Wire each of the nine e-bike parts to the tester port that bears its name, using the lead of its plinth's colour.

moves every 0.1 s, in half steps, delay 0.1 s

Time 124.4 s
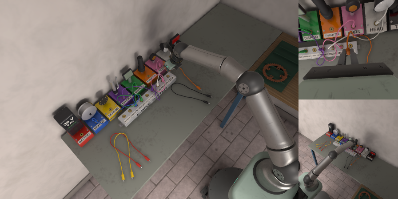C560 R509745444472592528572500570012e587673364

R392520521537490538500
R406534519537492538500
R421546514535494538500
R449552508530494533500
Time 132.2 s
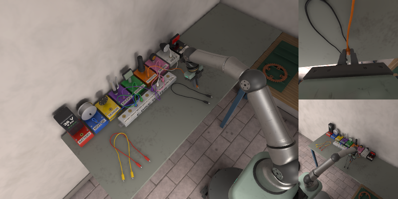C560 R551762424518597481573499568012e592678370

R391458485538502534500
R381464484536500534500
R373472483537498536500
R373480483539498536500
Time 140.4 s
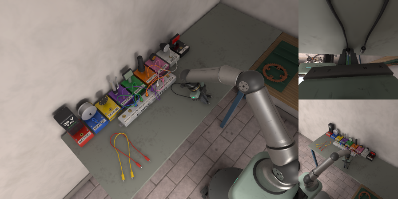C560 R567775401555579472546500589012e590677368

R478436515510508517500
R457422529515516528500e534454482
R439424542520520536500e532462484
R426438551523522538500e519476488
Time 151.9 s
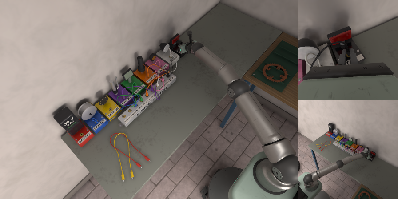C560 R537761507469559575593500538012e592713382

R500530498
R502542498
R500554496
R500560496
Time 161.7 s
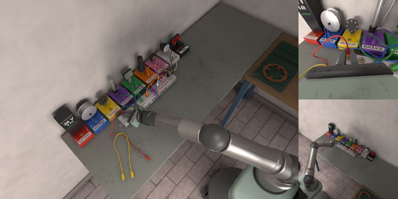C560 R444760380419544538543500590012e545677312

R502516500
R500520500
R500520500
R502526500500500498500
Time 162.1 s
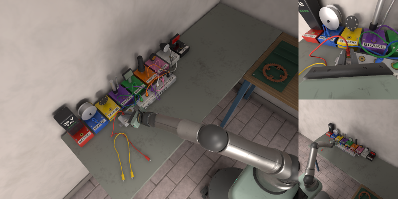C560 R444763380418543538543500590012e544679312

R504538500497502494500
R504548500497502492500
R506554499497500488500
R506550499
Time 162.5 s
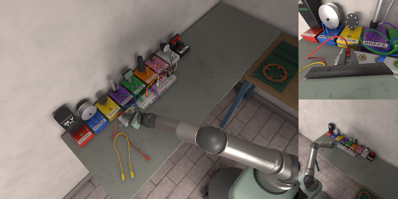C560 R444765379418542539543500590012e542681311

R506548499
R504532500497500492500
R504516500497500494500
R502506502498502496500
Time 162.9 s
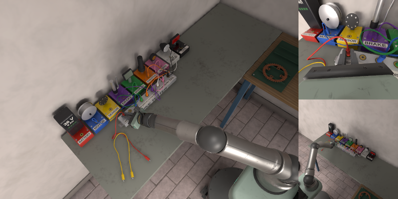C560 R444765379418543538542500591012e543681312

R502500502500502498500
R502498502500500498500
hold
hold
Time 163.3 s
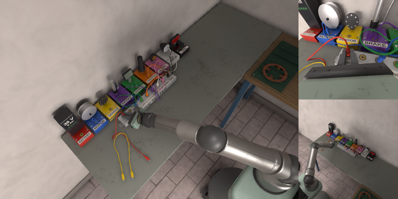C560 R444765379419544538543500590012e543681312

R502498500500500500516
hold
hold
R500500500
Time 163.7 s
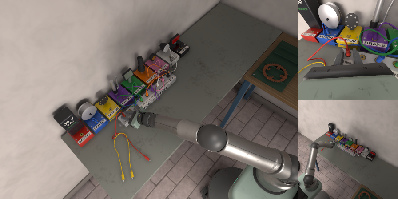C560 R444765380419544538543500590028e543680312

R502496500
R511472491
R522446479
R531420456500496500500
R534408433500492496500e558410459
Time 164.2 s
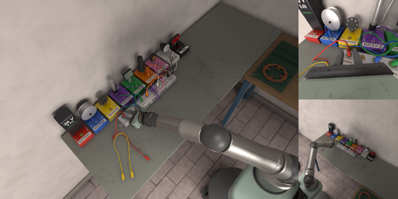C560 R446759377418543538543500590028e546674310

R531416410494490485500e571408471
R524438400489488473500e581416506
R517464419486490467500e571442542
R509482442488492467500
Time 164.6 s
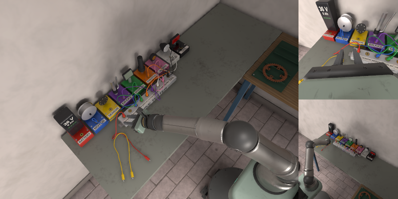C560 R453742359421553530536500593028e561655305

R505488455490494469500
R507486455490496469500e526498561
R506490433485502459500e499510526
R507500410480512448500
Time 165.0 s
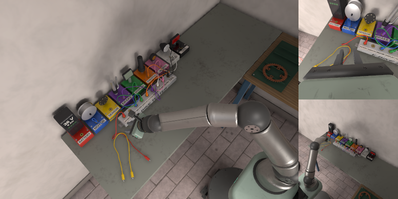C560 R455738348435573522532499595028e570651319

R507510408475524447500
R508516412474534449500
R507524421474540453500
R505530423472542455500
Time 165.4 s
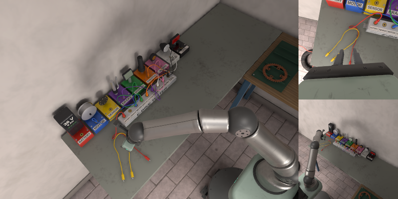C560 R457739328471595515547501588028e561659316

R505538425469542457500
R506544431465542462500
R505548439462542466500
R502552445460542469500
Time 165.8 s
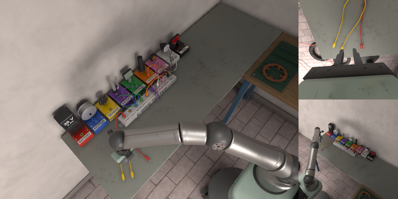C560 R458747312505600495573500568028e545677312

R500556454458544473500
R501560462459544477500
R501558476464540484500
R500554484473534491500
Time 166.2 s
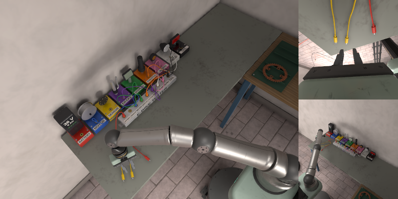C560 R458759301518590461592499540028e537697316

R501538492483522496500
R500522498494510499500
R498510500498504500500
hold
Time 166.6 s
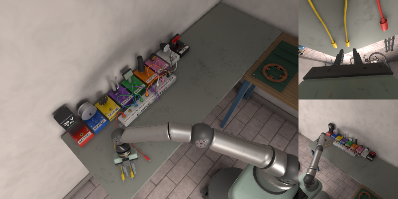C560 R458768299513583446597499523028e538700322

R500500500
hold
R500502500
R502512500
R502524500500498500500
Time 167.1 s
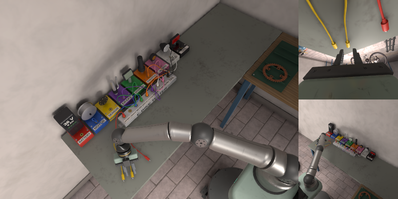C560 R458769299513583445597500523028e538700322

R500528500500496500500
R500530500502496500500
R502522500
R500512500
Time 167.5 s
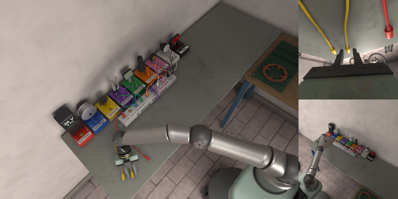C560 R458775299514583446597499525028e537703322

hold
hold
hold
R500500500500500500472
hold
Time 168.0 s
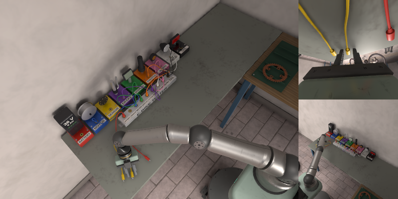C560 R458776299514583446597499525028e537704322

hold
hold
R500498500
R501474510504496502500
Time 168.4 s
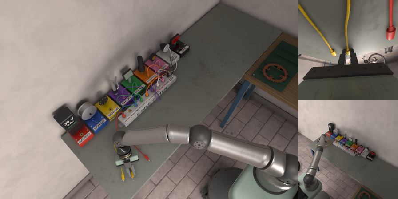C560 R458776299514583446597499525012e537704322

R505446524511492505500
R511428555523482509500
R517424591534470512500
R518432615536466516500
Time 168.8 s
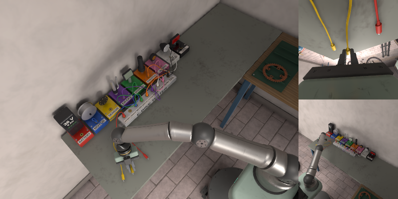C560 R460766305515588455595501532012e539696322

R519448627536468516500
R520462635537468520500e538438528
R518474637535468522500e546440535
R514486631531466524500
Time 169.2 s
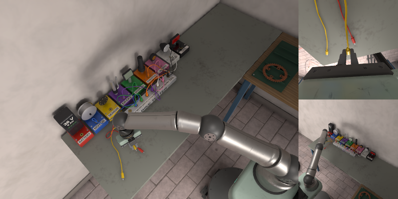C560 R464754332510598485583500555012e546683325

R509496622529464527500
R505504610530464529500
R502512598528466531500
R493522590528476535500
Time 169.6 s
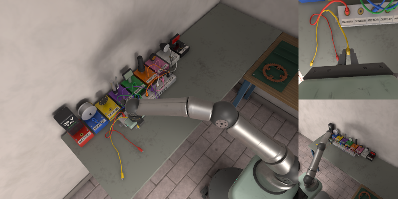C560 R466752360491599508565500576012e556672332

R488526586529488541500
R481528573530496545500
R473528558530502545500
R471522540527504539500
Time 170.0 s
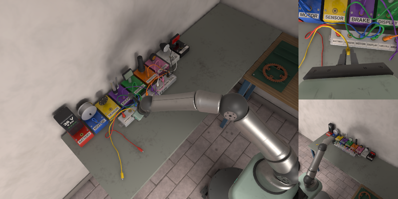C560 R464758378461588526555500583012e563666336

R471514526522504536500
R472510519520502532500
R470506516520502530500
R468498516519502528500e432550399
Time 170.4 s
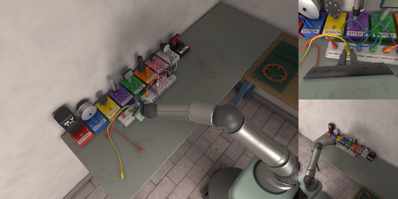C560 R458762386440569541557500582012e555668323

R473492509512500519500e454542433
R485494506505500507500e478524470
Re493510491
hold
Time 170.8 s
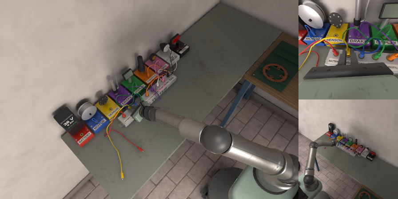C560 R453761388432556547557500582012e545676309

hold
R500502500
hold
hold
R500504500
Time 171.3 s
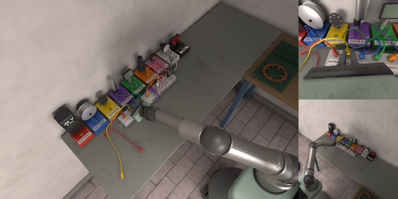C560 R453761388432556547557500582012e545676308

R498508500
R498514500
R500518500
R502526500
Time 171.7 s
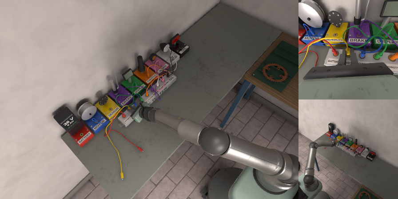C560 R452764388432556547557500582012e544677308

R502536498500500500500
R502544500
R504544498
R504546498
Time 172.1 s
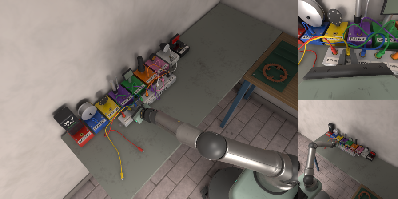C560 R452766388430553548557501582012e541681306

R502544500
R502530500
R502514500
R500504502
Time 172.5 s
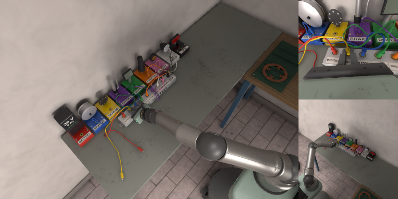C560 R452766388430553548557501582012e541681305

R500498502
R500496502
hold
hold
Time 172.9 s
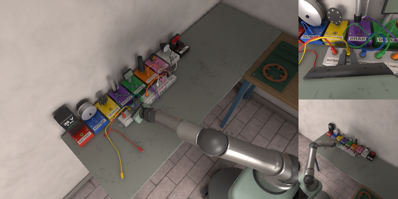C560 R452766388432556547557501582012e543679308

R500496500502500500520
hold
hold
hold
hold
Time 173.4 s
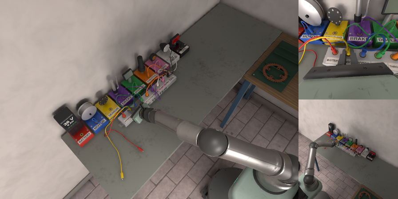C560 R452766388432556547557500582012e543679308

hold
R502502500
hold
R505488493
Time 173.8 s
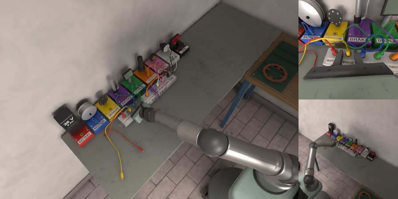C560 R452765388432555547557500582032e543679308

R512460484
R518430464500498500500
R519410439498494500500
R515414422495490495500
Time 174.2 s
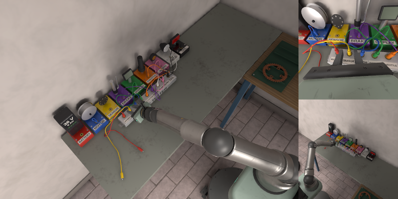C560 R455757384431555547556500583032e547671305

R508438416492488487500
R500454417490488481500
R495468426487490475500
R495478440487492473500e542484578
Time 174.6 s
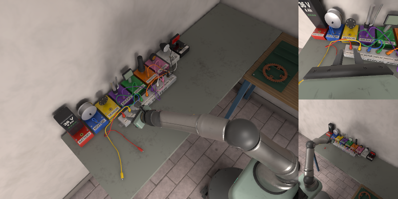C560 R457742366433563538549500587032e562654308

R494484446485492472500e519500556
R493488442483492472500e502510534
R489496427480500464500e475526509
R484502403474512453500
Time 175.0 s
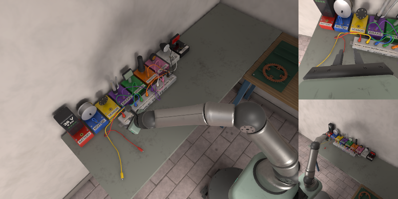C560 R455738353446580527544500590032e568653320

R481510393470526451500
R484516401470538455500
R485524411471542461500
R486528419470542467500
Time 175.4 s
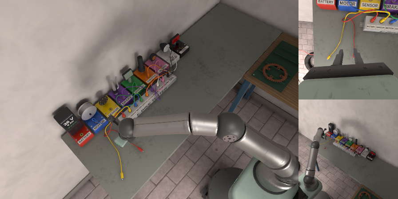C560 R452739332480597514560501580032e552667315

R493532426468542470500
R507538425464542472500
R513544426461544475500
R512546434459548477500
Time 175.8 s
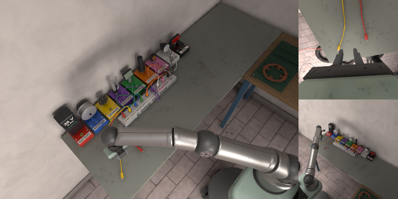C560 R451746314505600491582501557032e538691310

R499556444457548481500
R487558455456548487500
R476558467461546491500
R469556480469540496500
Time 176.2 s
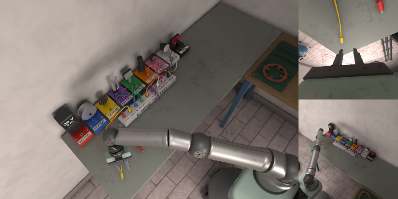C560 R451758301510590457597501523032e535704314

R471546489480530498500
R482528498490518501500
R490514497496508502500
R496504500
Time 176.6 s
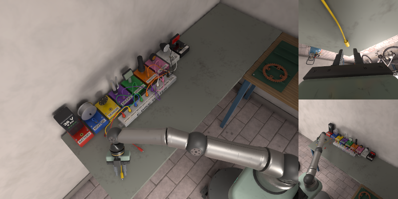C560 R445768298500581442600500500032e534712318

hold
hold
hold
R500512500504500500500
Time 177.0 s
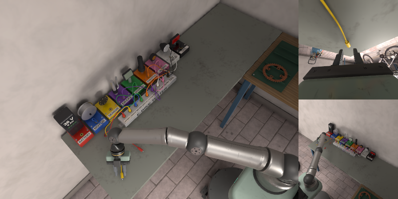C560 R445768298499581441600501499032e534712318

R502524500506498499500
R502530500508498499500
R500530500508498499500
R500522500506500499500
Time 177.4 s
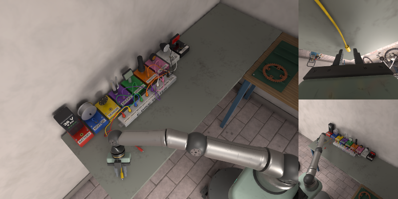C560 R445773298500584445600500500032e534713317

R500512500504500500500
R500502502
hold
hold
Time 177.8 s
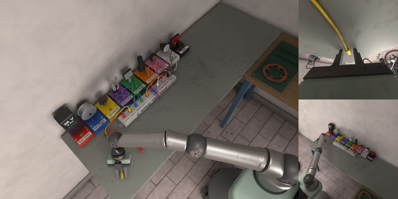C560 R445776298500585447600500500032e534714316

R500500500
R500500500500500500468
hold
hold
hold
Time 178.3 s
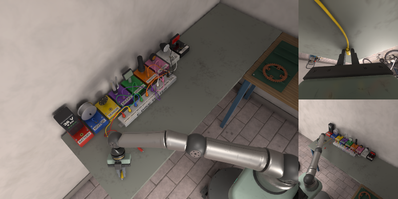C560 R445776298500585447600500500013e534714316

R500496500
R507476505506492501500
R513454510514482502500
R520444518522470501500
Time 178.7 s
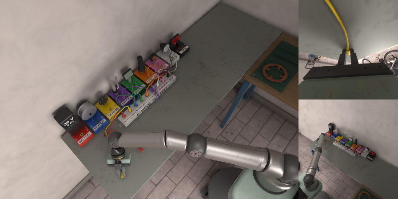C560 R445774299501586449600500502012e534712316

R525448527527462503500
R522452534529456505500
R517454542529456509500
R506462548527456511500
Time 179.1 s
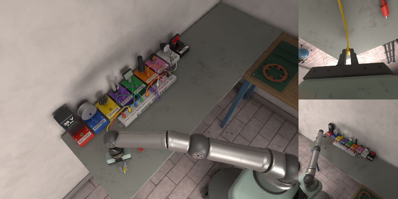C560 R450762305510594467596500529012e534705312

R499462557526456513500
R489466562524456515500
R482466567524456517500
R473470576522456519500
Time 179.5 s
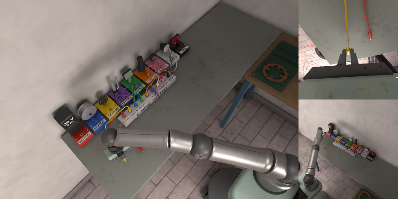C560 R450754316507599490580500560012e536698311

R465476579521456522500
R464480583519458524500
R460480587517458526500
R455484596516460530500
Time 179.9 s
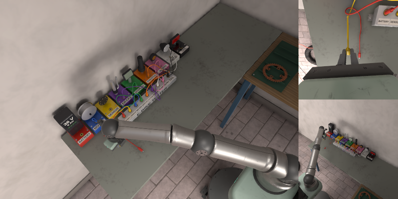C560 R443748334491599506556500583012e537695314

R450486605516464534500
R450490617517480538500
R450500623515498541500
R458508624517508544500
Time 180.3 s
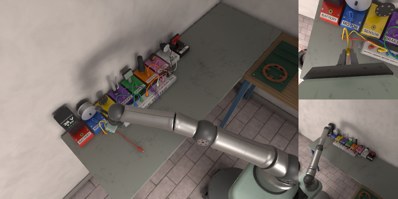C560 R433745357465593513534499594012e540695324

R468518619520512548500
R474528604520512550500e532476545
R480542585520510548500
R487548556517506542500
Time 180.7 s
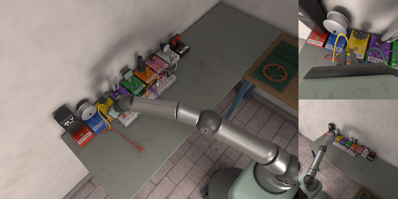C560 R426749383438573529541499591012e546692334

R492548533512504531500
R496534515506502517500
R498518504503502508500
hold
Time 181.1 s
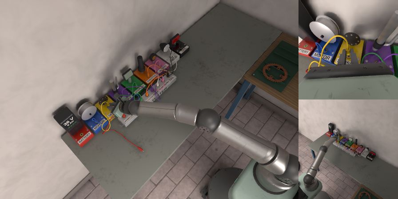C560 R423758392424553537543500590012e545694335

hold
hold
hold
hold
